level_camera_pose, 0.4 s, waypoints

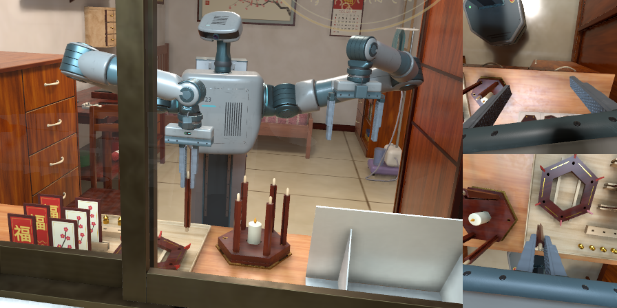R -103 462 1266, -1 100 1, -99 -1 15, 17. L 375 333 1377, 0 100 0, 100 0 5, 128. Base. Camera 655, 1 28 96, 100 -4 0
R474616567499600501401499515017 L594583594500600500600500505128 B500500500

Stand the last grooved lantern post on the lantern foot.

R502618563500600500401500515000
